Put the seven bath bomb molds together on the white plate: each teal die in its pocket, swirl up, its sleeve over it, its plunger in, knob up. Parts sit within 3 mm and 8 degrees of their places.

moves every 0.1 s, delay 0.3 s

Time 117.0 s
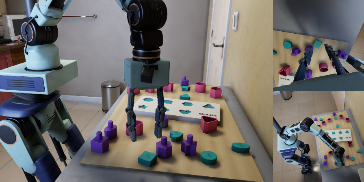C519 R506567381501600500402501482053e461457445

R501500500500519500500
R500500500500519500500
R501501500500518500500
R501501500500518500500
R501501499500518500500
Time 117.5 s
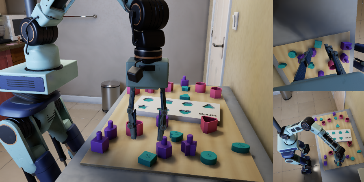C519 R506567381500600499402500518053e464458447

R501502499499517500500
R501504500499513500500
R500510500500507500500
R499516500
R500514500
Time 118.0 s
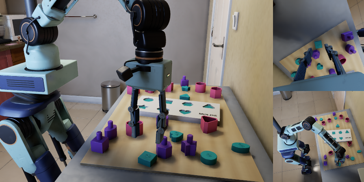C519 R507568380500600499413500549053e466460448

R500508500
R500503500
R500501500
hold
hold
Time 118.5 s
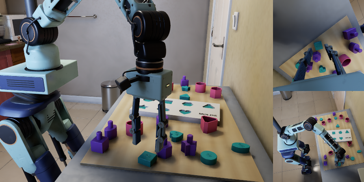C519 R507574380500600499415500553053e468463447

R500507500500500499500
R500513500
R500518501500500499500
R500518501
R499514501501500499500
R500507500
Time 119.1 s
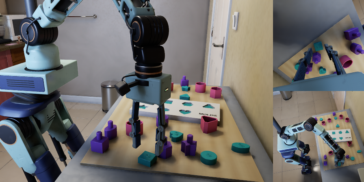C519 R507578380501600499415501553053e468464446

R500502499
hold
hold
hold
R500500500500500500460
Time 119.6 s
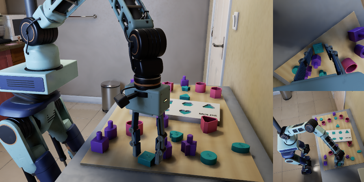C519 R507583381502600500415502553053e469466445

R500500500500500500460
R500500500500500500460
R500500500500500500460
hold
hold
R500497500
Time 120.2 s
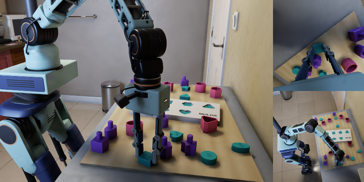C519 R507583381502600500415502553036e469466445

R500490500
R500479500
R500467500
R502462505
R504465515500499500500
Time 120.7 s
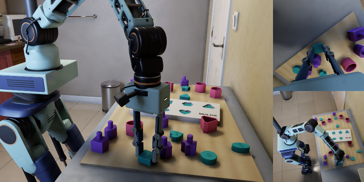C519 R507580381502600500415502553036e467464446

R507473528500498501500
R511481541500497501500
R513488550500496500500
R514494553501496500500
R514497553501496500500
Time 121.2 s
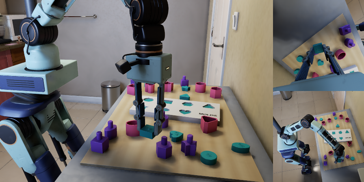C519 R509563389502600500414502551036e463453456

R514500553501496501500
R514500554500497500500
R514500553500497500500
R514500553501496500500
R514501553501496500500
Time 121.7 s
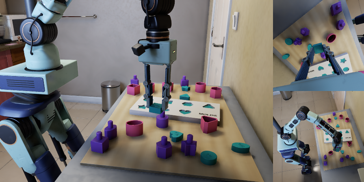C519 R517560418502600500410502544036e461445472

R514501553501497500500
R514502554501497500500
R514504553501496500500
R514507552500496500500
R513514549500496500500
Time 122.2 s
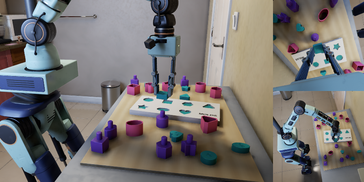C519 R524561448502600500408501539036e459443485

R511523543500496500500
R508526531
R504523516501499499500
R502518506
R500511500
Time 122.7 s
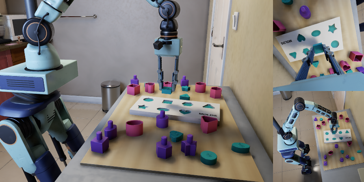C519 R531569473501600500405501532036e464447495

R500505499
R500502500
R500501500
hold
hold
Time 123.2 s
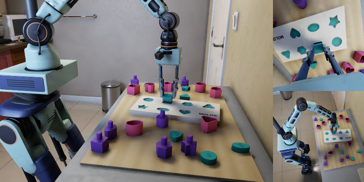C519 R532575476502600501405502531036e466450495

R500502500499500501500
R499503500
R499505500499500501500
R499505500
R500505500
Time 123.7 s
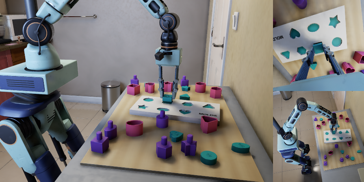C519 R532577476501600500405501532036e467450496

R500505500
R500504500
R500503500
R500502500
hold
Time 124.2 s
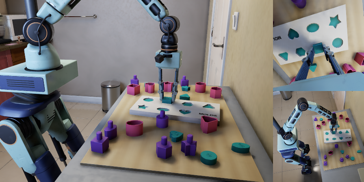C519 R532579476501600500405501532036e468452496

hold
R500501500500500500511
hold
hold
hold
R500497500
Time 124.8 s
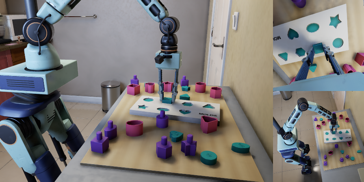C519 R532580476501600500405501531042e468452496

R500491501
R503483505500497500500
R507476511500492500500
R511475519500488501500
R515479528500485501500
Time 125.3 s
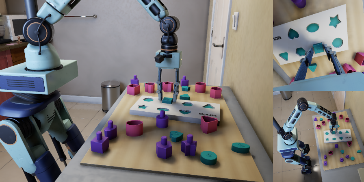C519 R532577476501600500405501531047e467450496

R518486533500483501509
R520491535500482500500
R520496536501482500500
R520498536501482500500
R520499537500482501500
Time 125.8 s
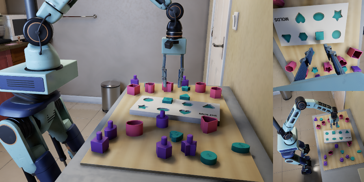C519 R539566490500600500400500505050e466450500

R520500536500482500500
R520501536500482500500
R520502536501482500500
R520504536501483500500
R518508532500486500500
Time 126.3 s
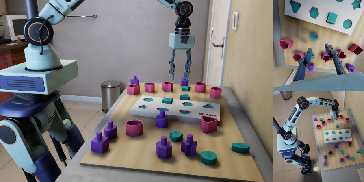C519 R550565509499600500404499472056e472459506

R514511524500490500500
R508514514501495499500
R503512505501498499500
R500507501
R501503500
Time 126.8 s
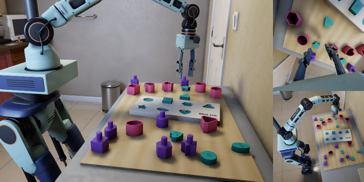C519 R559569526498600500415498448056e479471510

R500502499
hold
hold
hold
R500505500
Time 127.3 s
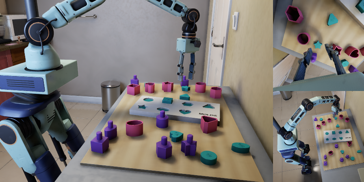C519 R560572526499600501415499447056e480472510

R500510500
R501517499500500499500
R501520499
R500518499500500499500
R500513500
R500508500
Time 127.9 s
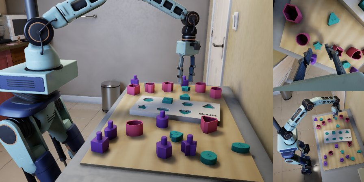C519 R560577526500600501415500447056e481474511

R500505500
R500502500
hold
hold
R500500500500500500460
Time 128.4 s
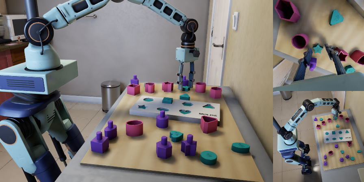C519 R560583526500600501415501447056e481476511

R500500500500500500460
R500500500500500500460
R500500500500500500460
R500500500500500500490
R500500500500500500490
R500499500500500500490
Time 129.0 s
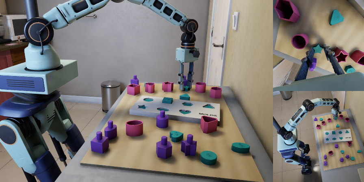C519 R560583526500600501415501447039e481476511

R500494500
R499487498500499500500
R494479492500494500500
R488475486500489500500
R482477479500486500500
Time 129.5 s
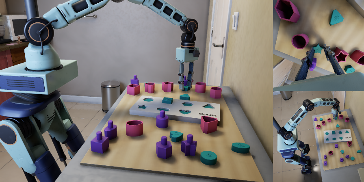C519 R560581526501600501415501447039e481474511

R477483474500483501500
R475489470500482501500
R474492469500482501500e485476484
R474495469500482501500
R475497469499482501500
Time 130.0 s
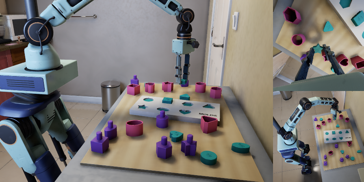C519 R551570515501600501431501428039e473458503

R474499469499482501500
R474500469500482501500
R475500470500482501500
R474500469500482501500
R474500470500482501500
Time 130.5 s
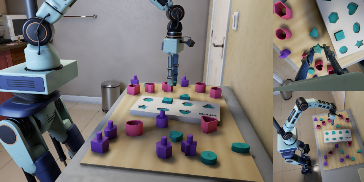C519 R537569499501600501459501409039e464447493

R474500469500482501500
R474500469500482501500
R474500469499482500500
R474500470499482500500
R474502470500482501500
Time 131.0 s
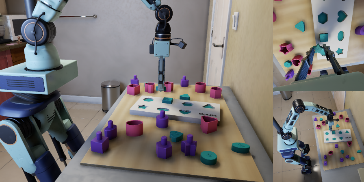C519 R523569482500600501492501400039e456441483

R476505471500483501500
R479509474500486501500
R485512482500491500500
R492513491
R497510497
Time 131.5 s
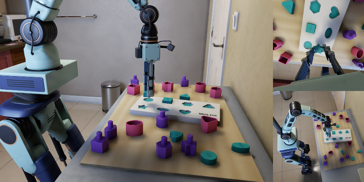C519 R509570466500600500525500403039e449437474

R499507499
hold
R500501500
hold
hold
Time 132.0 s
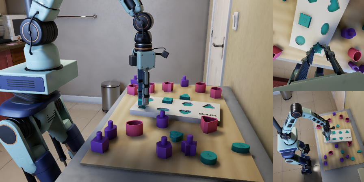C519 R506575462500600500530500405039e451438472

hold
R501502501500499500500
R501504501500498499500
R501506501
R500506500
R500505500
R499505500
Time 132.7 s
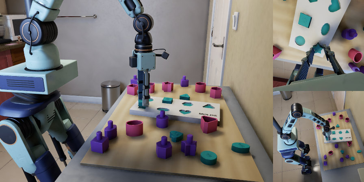C519 R506577462501600500532500405039e452439472

R500504500
R500504500
hold
R500501500
hold
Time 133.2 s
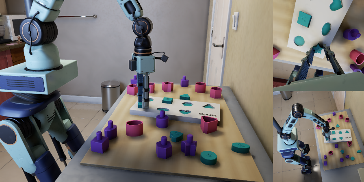C519 R506579462501600500532500405039e453440472

hold
R500501500500500500511
hold
hold
hold
R500496500
